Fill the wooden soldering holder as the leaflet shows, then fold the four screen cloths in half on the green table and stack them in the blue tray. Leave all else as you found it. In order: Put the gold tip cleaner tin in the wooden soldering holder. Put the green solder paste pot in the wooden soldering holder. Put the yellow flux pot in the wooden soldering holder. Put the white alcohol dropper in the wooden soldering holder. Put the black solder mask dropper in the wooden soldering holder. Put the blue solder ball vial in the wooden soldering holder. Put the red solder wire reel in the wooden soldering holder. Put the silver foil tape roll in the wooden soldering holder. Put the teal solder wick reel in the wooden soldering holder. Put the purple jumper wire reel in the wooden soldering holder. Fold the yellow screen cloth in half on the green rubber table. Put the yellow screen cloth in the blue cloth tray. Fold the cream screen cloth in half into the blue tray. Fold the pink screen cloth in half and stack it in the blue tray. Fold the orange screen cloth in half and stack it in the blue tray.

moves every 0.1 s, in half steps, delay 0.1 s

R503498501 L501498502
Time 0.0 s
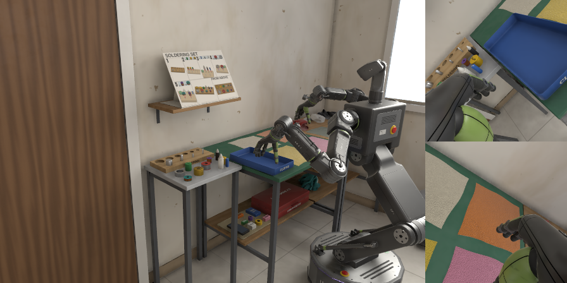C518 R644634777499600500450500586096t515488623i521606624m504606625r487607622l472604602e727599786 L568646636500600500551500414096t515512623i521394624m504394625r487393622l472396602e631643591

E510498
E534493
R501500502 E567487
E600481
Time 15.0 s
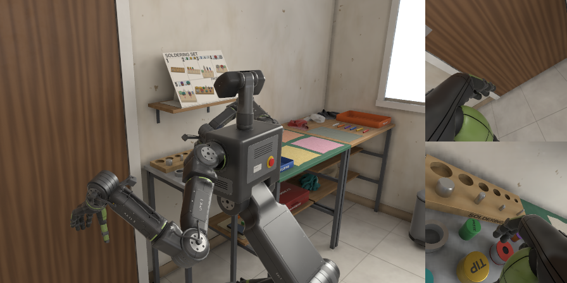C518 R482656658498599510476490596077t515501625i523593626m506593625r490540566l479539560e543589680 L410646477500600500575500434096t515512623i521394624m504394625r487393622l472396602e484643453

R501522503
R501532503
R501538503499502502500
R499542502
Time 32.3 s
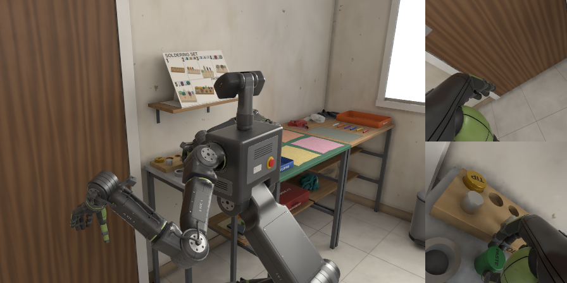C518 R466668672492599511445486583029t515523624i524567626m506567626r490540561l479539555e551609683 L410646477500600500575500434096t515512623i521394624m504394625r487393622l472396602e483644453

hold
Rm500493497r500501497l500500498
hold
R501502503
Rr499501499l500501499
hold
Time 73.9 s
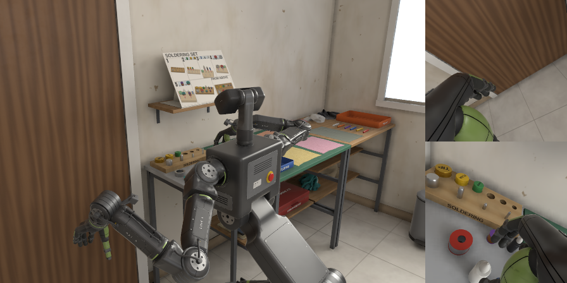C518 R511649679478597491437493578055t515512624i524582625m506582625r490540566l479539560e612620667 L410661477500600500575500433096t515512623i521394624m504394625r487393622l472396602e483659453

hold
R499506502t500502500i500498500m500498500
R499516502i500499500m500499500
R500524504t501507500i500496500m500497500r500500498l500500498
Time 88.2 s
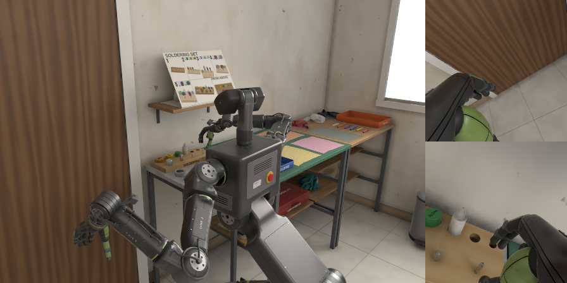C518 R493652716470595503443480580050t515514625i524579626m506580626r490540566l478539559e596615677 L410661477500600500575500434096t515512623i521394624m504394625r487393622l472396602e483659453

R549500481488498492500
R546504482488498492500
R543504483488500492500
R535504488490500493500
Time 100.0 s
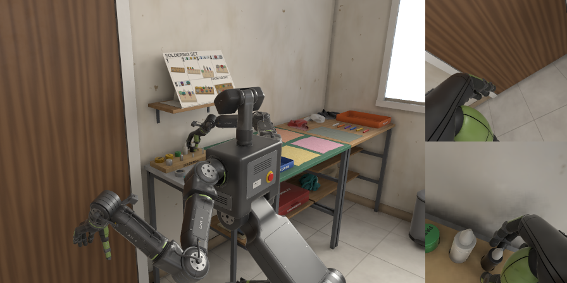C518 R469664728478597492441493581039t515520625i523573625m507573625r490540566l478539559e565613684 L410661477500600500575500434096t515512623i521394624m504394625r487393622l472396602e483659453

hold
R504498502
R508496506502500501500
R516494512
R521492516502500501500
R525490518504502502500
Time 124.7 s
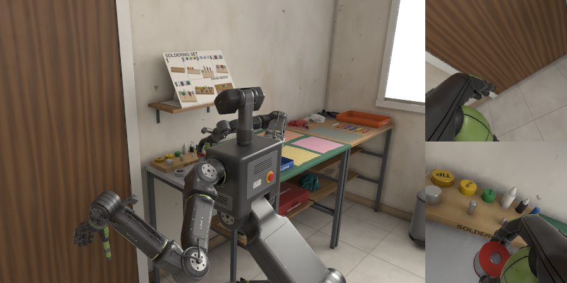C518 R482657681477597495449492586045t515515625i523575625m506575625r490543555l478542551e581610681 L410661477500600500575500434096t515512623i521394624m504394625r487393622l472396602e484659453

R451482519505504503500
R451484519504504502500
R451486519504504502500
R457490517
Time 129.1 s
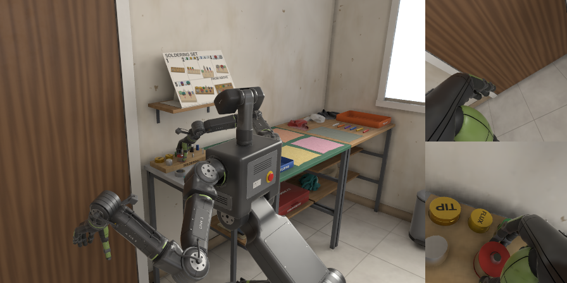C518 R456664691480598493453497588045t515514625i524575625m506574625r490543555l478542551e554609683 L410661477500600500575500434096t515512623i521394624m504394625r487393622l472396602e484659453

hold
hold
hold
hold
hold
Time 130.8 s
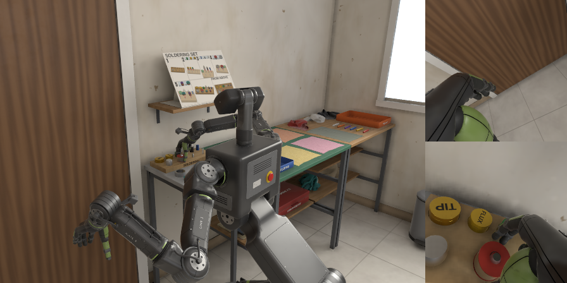C518 R456664691481598493453497588069t515505625i524589626m506588625r490541565l479539558e554609683 L410661477500600500575500434096t515512623i521394624m504394625r487393622l472396602e484659453

Rr500500501
hold
R502498501
R502492501502500501500
R502482501504500502500
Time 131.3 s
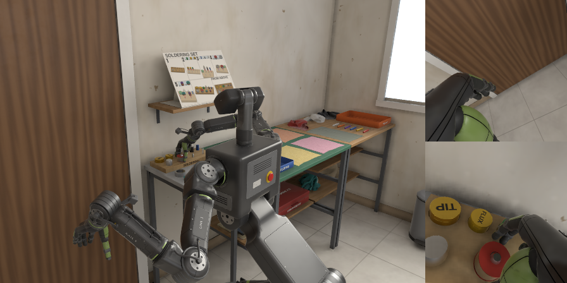C518 R456663691480598493453497588069t515505625i524589626m506588625r490540566l478539559e554609683 L410661477500600500575500434096t515512623i521394624m504394625r487393622l472396602e484659453

R502474501507500503500
R501472498509500504500
R503472495509502504500
R504476486507504503500
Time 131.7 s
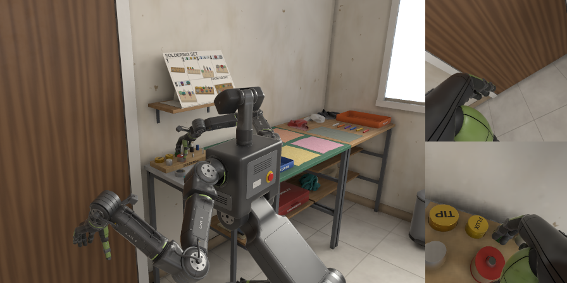C518 R457657690477597500454489588069t515505625i524589626m506588625r490540566l478539559e555607682 L410661477500600500575500434096t515512623i521394624m504394625r487393622l472396602e484659453

R505482471504506500500
R506490459501508494500
R507496452502510492500
R505500452501510494500
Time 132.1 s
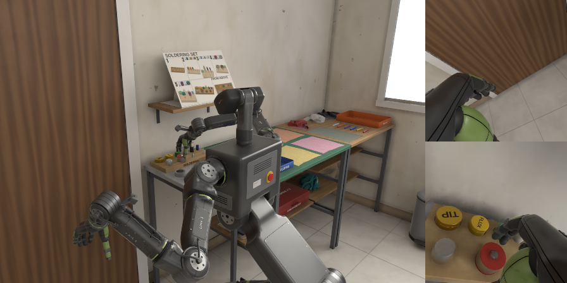C518 R458655680481598503460489591069t515505625i524589626m506588625r490540566l478539559e551604681 L410661477500600500575500434096t515512623i521394624m504394625r487393622l472396602e484659453

R502502453498508495500
R500506453496508494500
R499508455496508494500
R497510454496506494500
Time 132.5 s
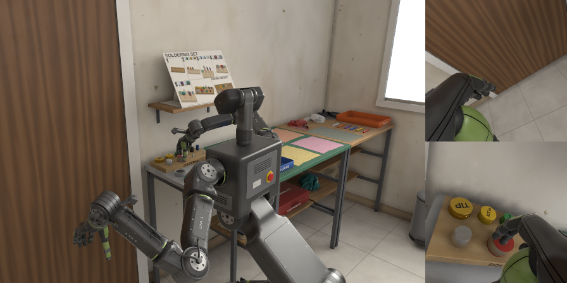C518 R458656671485599502465492593069t515505625i524589626m506588625r490540566l478539559e544603679 L410661477500600500575500434096t515512623i521394624m504394625r487393622l472396602e484659453

R497510454496506494500
R497510454496506494500
R497510454496508494500
R497508459496506494500
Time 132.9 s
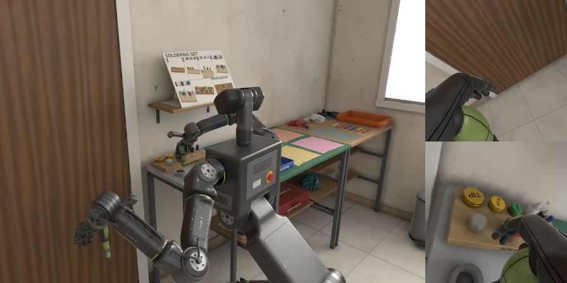C518 R457659661489599501469496595069t515505625i524589626m506588625r490540566l478539559e536602677 L410661477500600500575500434096t515512623i521394624m504394625r487393622l472396602e484659453

R497506468498504495500
R500504482
R501502494498502499500
hold
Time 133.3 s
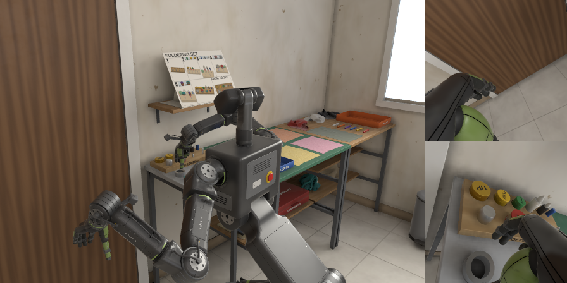C518 R457660656492600500471498596069t515505625i524589626m506588625r490540566l478539559e532602675 L410661477500600500575500434096t515512623i521394624m504394625r487393622l472396602e484659453

R499500502500500500500
hold
R502502501m500501500
R502508501
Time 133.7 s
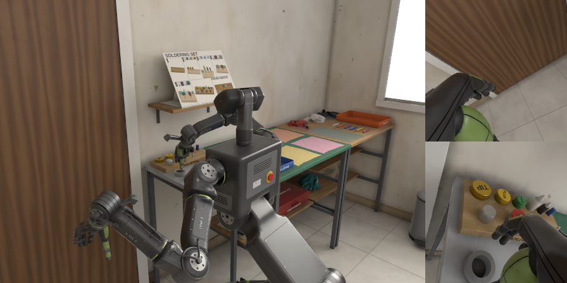C518 R457660655492600500471498596069t515505625i524589626m506589625r490540566l478539559e532602675 L410661477500600500575500434096t515512623i521394624m504394625r487393622l472396602e484659453

R501516503e496500498
R499522502
R500524500
R500526500
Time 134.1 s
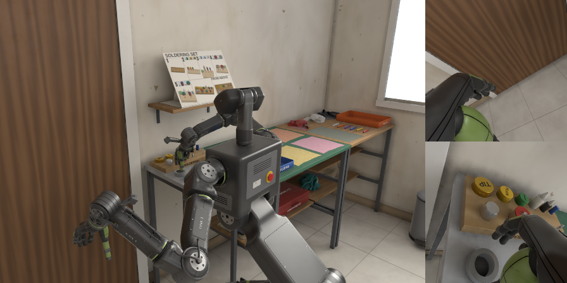C518 R457665655492600500471498596069t515505625i524589626m506589625r490540566l478539559e531603675 L410661477500600500575500434096t515512623i521394624m504394625r487393622l472396602e484659453

R500526500501500503500
R502526501
R502524501500500500500
R501516503
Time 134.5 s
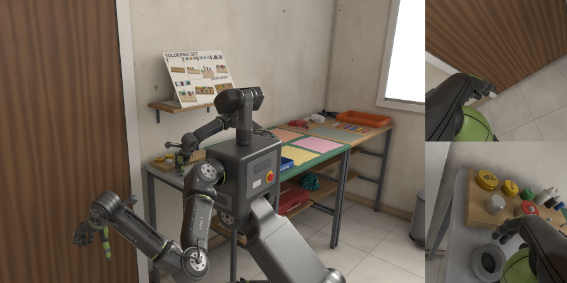C518 R457671655491600500471497596069t515505625i524589626m506589625r490540566l478539559e530606675 L410661477500600500575500434096t515512623i521394624m504394625r487393622l472396602e484659453

R501510503
hold
hold
hold
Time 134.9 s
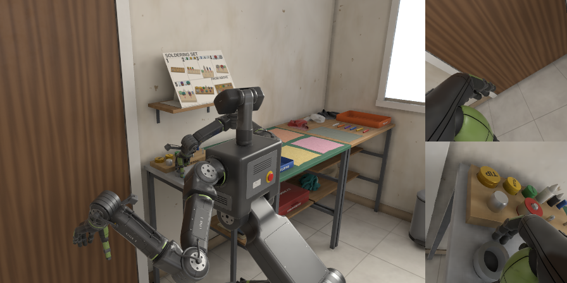C518 R457672655491600500471497596069t515505625i524588626m506589625r490540566l478539559e530607675 L410661477500600500575500434096t515512623i521394624m504394625r487393622l472396602e484659453

Rt500504500i500496500m500495500
hold
Ri500496500m500495500
Rt500503500i500496500m500495500
Rt500503500i500496500m500495500
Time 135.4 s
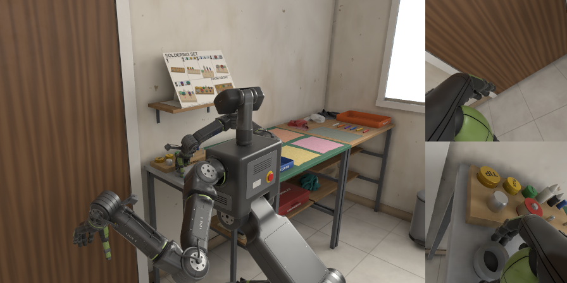C518 R457671655491600500471497596059t515509625i524583626m506583625r490540566l478539559e530607675 L410661477500600500575500434096t515512623i521394624m504394625r487393622l472396602e484659453

Rt500503500i500495500m500495500
Rt500504500i500495500m500495500
Rt500504500i500495500m500495500
Rt500499500i500495500m500501500
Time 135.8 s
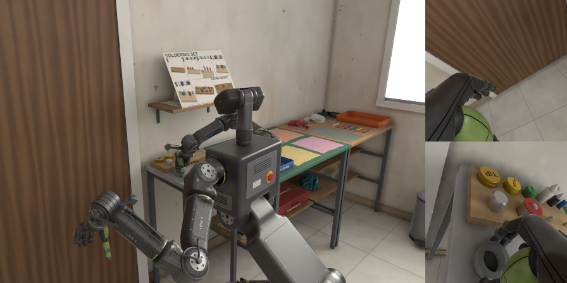C518 R457671655491600500471497596052t515510625i524577626m506578625r490540566l478539559e530607675 L410661477500600500575500434096t515512623i521394624m504394625r487393622l472396602e484659453

Rt500502500i500499500m500499500
Rt500507499i499498499m500497499r500500498l501500499
Rt501511499i499497499m500495499r500500497l501500497
Rt501509499m500496499r500500497
Rt500509499i500494499m500495499r500500497l501500497
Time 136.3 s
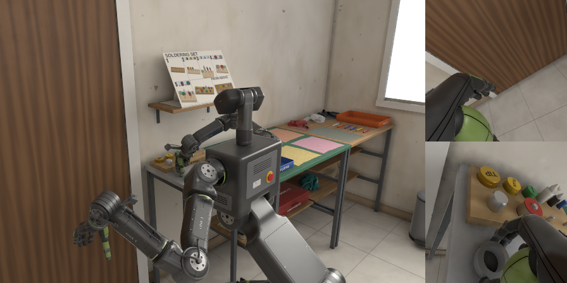C518 R457672655491600500471497596050t515513624i524577625m506577625r490540563l479539557e530607675 L410661477500600500575500434096t515512623i521394624m504394625r487393622l472396602e484659453

Rr500500497
Rr500500497l500500498
Ri499495500r500500497l500500498
R500496500
R500490500r500501497l500501498
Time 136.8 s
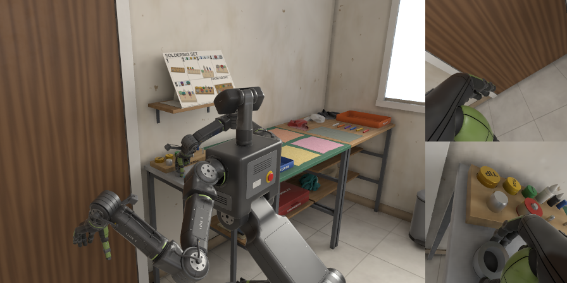C518 R457671655491600500471497596049t515512624i524577625m506577625r490540559l479539554e530607675 L410661477500600500575500434096t515512623i521394624m504394625r487393622l472396602e484659453

R499482502
R501474503
R501468503r500501499l500501499
R498466504
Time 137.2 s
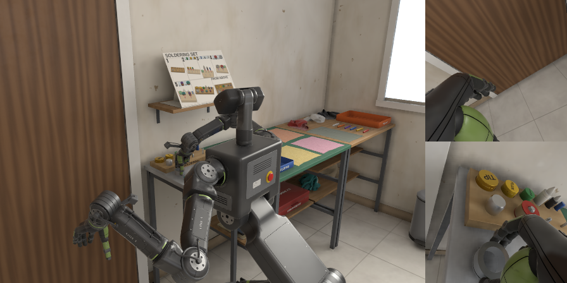C518 R457667655491600500471497596049t515512624i524577626m506577625r490541557l478540552e530604675 L410661477500600500575500434096t515512623i521394624m504394625r487393622l472396602e484659453

R497466507
R493468514r499501499l500501499
R486470520502500501500
R481476526505500503500
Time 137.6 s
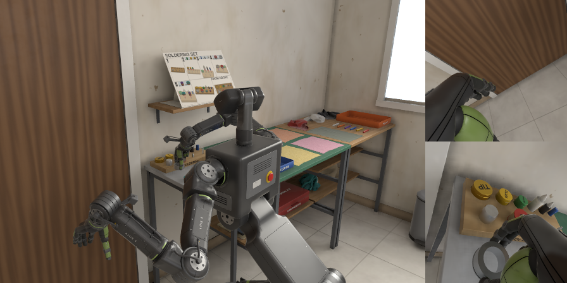C518 R456660657491600500471497596049t515512624i524577626m506577625r490542556l478542551e531601675 L410661477500600500575500434096t515512623i521394624m504394625r487393622l472396602e484659453

R476480533505500503500
R473484534505500503500
R473488534505500503500
R476492533502500501500
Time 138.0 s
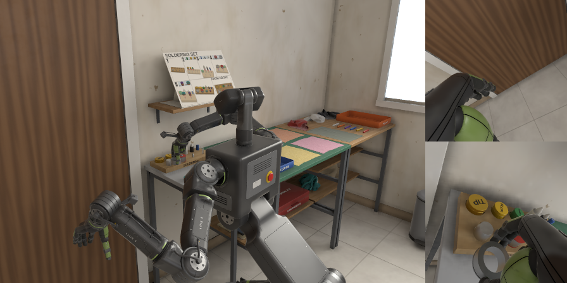C518 R450656664489599505471493595049t515512624i524577626m506577625r489542556l478542551e530600674 L410661477500600500575500434096t515512623i521394624m504394625r487393622l472396602e484659453

R478496534
R477500531498500499500
R479502530498500499500
R482500525496500500500
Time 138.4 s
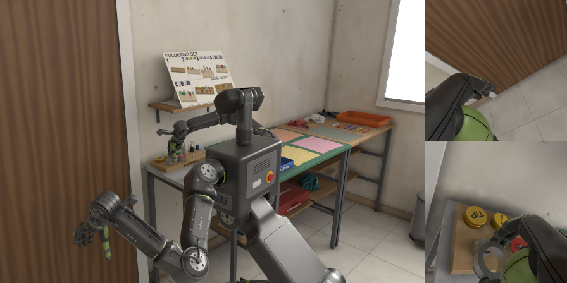C518 R445656670490599504471493596049t515512624i524577626m506577625r489542556l478542551e528601673 L410661477500600500575500434096t515512623i521394624m504394625r487393622l472396602e484659453

R486500520
R490502517498500499500
R491502514496500498500
R493502510
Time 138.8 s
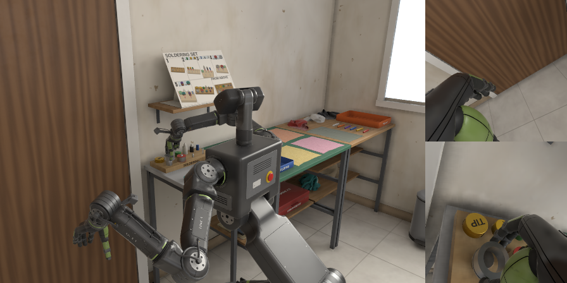C518 R442656674491600502471496596049t515512624i524577626m506577625r489542556l478542551e527603673 L410661477500600500575500434096t515512623i521394624m504394625r487393622l472396602e484659453

R497500507
hold
R501498503
hold
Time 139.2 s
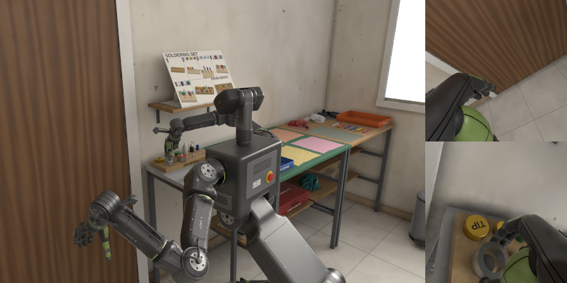C518 R441657675491600501471497596049t515512624i524577626m506577625r489542556l478542551e527603673 L410661477500600500575500434096t515512623i521394624m504394625r487393622l472396602e484659453

hold
R502500501
R502504501
R501506503498500499500
R501508503
R502510501
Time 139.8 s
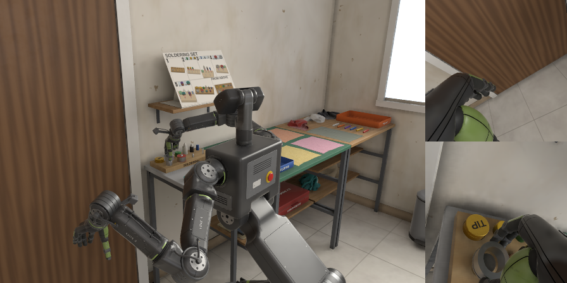C518 R441658676491600500471497596049t515512624i524577626m506577625r489542556l478542551e527604673 L410661477500600500575500434096t515512623i521394624m504394625r487393622l472396602e484659453

R502510501
R502508501
R502508501
R502510501
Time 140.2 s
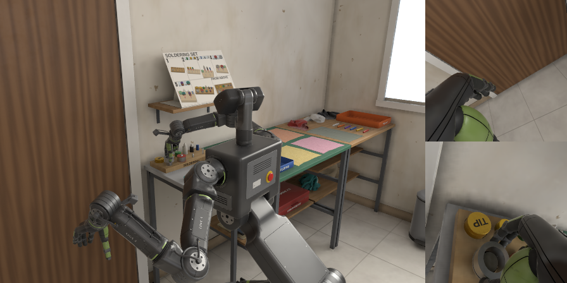C518 R441660675491600500471497596049t515512624i524577626m506577625r489542556l478542551e527605673 L410661477500600500575500434096t515512623i521394624m504394625r487393622l472396602e484659453

R501510503
R501508503
R501508503
R502510501
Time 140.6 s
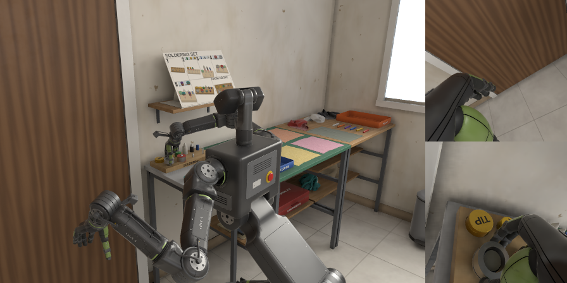C518 R441662676491600500471497596049t515512624i524577626m506577625r489542556l478542551e527606673 L410661477500600500575500434096t515512623i521394624m504394625r487393622l472396602e484659453

R502510501
R502508501
R502508501
R502508501
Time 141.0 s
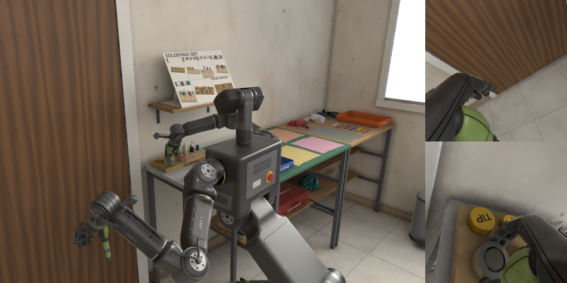C518 R441664676491600500471497596049t515512624i524577626m506577625r489542556l478542551e526607673 L410661477500600500575500434096t515512623i521394624m504394625r487393622l472396602e484659453

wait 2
Rt501506500i500497500m500497500
Rt500501500i500499500m500499500
Rt500498500i500502500m500502500
Rt500496500i500504500m500504500
Rt500493500i500510500m500510500r500499501l500499501
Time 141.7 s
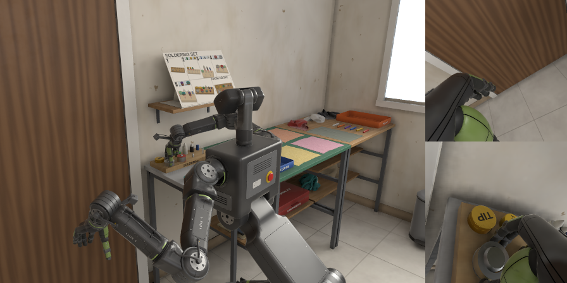C518 R441665676491600500471497596054t515510624i524579626m506579625r489542556l478542551e526607674 L410661477500600500575500434096t515512623i521394624m504394625r487393622l472396602e484659453

Rr501497503
Rt500498500r500499506l501498505
Rt500501500r500499505l501499503
Rl501499505
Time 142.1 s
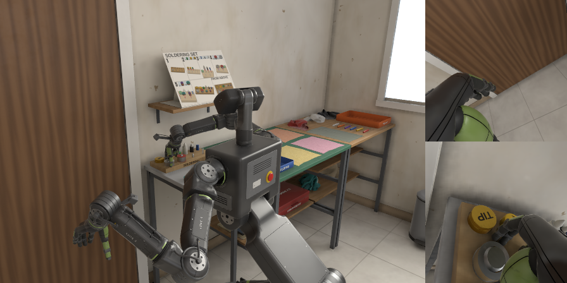C518 R441665676491600500471497596067t515505624i524587626m506587625r490540561l478540555e526607674 L410661477500600500575500434096t515512623i521394624m504394625r487393622l472396602e484659453

Rr500500502l501499504
Rr500500502l501499504
Rr500500502l500500502
Rr500500502
Rr500500502
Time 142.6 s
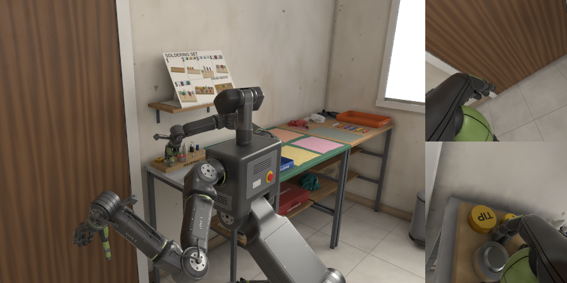C518 R441665676491600500471497596066t515506624i524587626m506587625r490540565l478539559e526607674 L410661477500600500575500434096t515512623i521394624m504394625r487393622l472396602e484659453

R500498500
R500492500504500502500
R502484501505500503500
R502476501507498503500
R503472499507500503500
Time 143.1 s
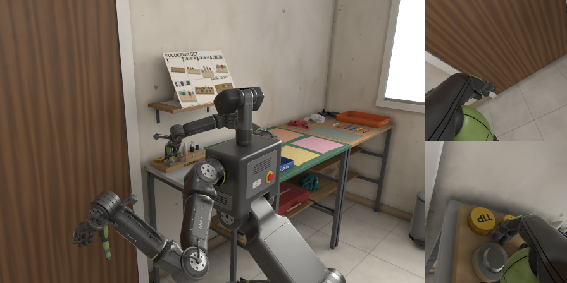C518 R441663675490599503471494596066t515506624i524587626m506587625r490540566l478539559e527605673 L410661477500600500575500434096t515512623i521394624m504394625r487393622l472396602e484659453

R507472494508500502500
R510476487508500502500
R519484478504498500500
R526492468
